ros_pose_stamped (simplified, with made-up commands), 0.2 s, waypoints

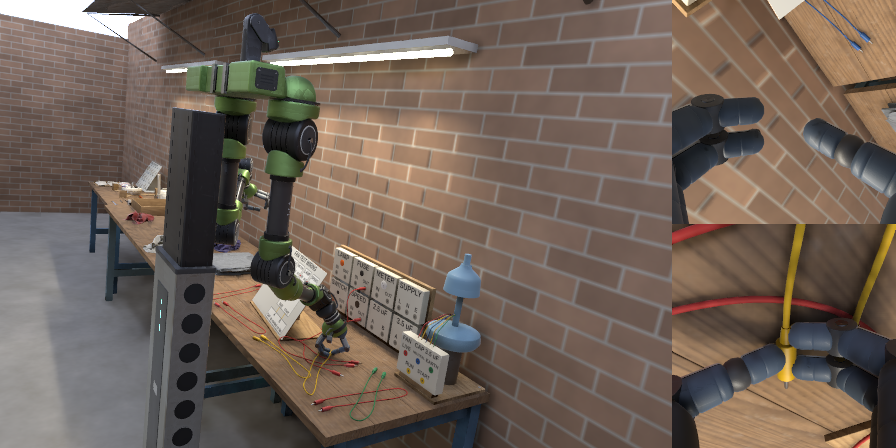R 410 -90 3, 10 14 -98, -77 63 1, 2, tips 0 -8 126, 12 11 131, -12 11 130. L 361 504 419, 75 -1 -66, -48 69 -55, 24, tips 0 21 130, 12 -20 131, -12 -20 131. Base. Camera -567 -1488 808, 54 82 -19, 84 -52 13
right_pose: {position: {x: 0.4105, y: -0.0900, z: 0.0032}, orientation: {x: -0.426, y: 0.901, z: 0.043, w: 0.076}}
right_gripper: {position: 0.0019}
right_thumb: {thumb_x: 0.0000, thumb_y: -0.0079, thumb_z: 0.1257}
right_index: {index_x: 0.0115, index_y: 0.0109, index_z: 0.1308}
right_middle: {middle_x: -0.0115, middle_y: 0.0111, middle_z: 0.1304}
left_pose: {position: {x: 0.3608, y: 0.5044, z: 0.4193}, orientation: {x: -0.359, y: 0.837, z: -0.166, w: 0.377}}
left_gripper: {position: 0.0238}
left_thumb: {thumb_x: 0.0000, thumb_y: 0.0209, thumb_z: 0.1295}
left_index: {index_x: 0.0115, index_y: -0.0204, index_z: 0.1306}
left_middle: {middle_x: -0.0115, middle_y: -0.0197, middle_z: 0.1310}
base: {forward: 0.0000, left: 0.0000, turn_left: 0.000}

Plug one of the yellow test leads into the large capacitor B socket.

right_pose: {position: {x: 0.4111, y: -0.0901, z: 0.0137}, orientation: {x: -0.426, y: 0.901, z: 0.037, w: 0.078}}
right_gripper: {position: 0.0000}
right_thumb: {thumb_x: 0.0000, thumb_y: 0.0106, thumb_z: 0.1112}
right_index: {index_x: 0.0115, index_y: -0.0073, index_z: 0.1183}
right_middle: {middle_x: -0.0115, middle_y: -0.0062, middle_z: 0.1185}
left_pose: {position: {x: 0.3609, y: 0.5046, z: 0.4193}, orientation: {x: -0.359, y: 0.837, z: -0.166, w: 0.377}}
left_gripper: {position: 0.0239}
left_thumb: {thumb_x: 0.0000, thumb_y: 0.0208, thumb_z: 0.1296}
left_index: {index_x: 0.0115, index_y: -0.0209, index_z: 0.1307}
left_middle: {middle_x: -0.0115, middle_y: -0.0195, middle_z: 0.1310}
